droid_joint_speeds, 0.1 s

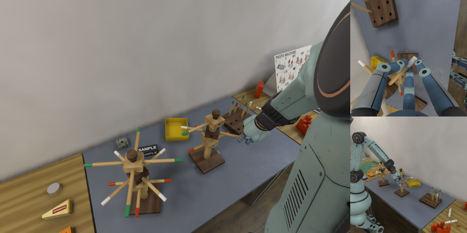R joints 49 3 131 37 23 138, 297 -294 213, 34 -18 -92, -73 57 -38, 17, tips 0 -10 147, 14 16 156, -15 12 156. Torso joints 273. Base. Head -29 42. Camera 46 170 730, 65 -35 -67, -48 -88 0

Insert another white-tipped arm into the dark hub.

[-0.05, 0.02, 0.00, 0.00, -0.04, 0.04, 0.98, 0.000, 0.000, 0.000, 0.000, 0.000, 0.000, 0.000, 0.000, 0.000, 0.000, 0.000, 0.000, 0.00, 0.00, 0.00]
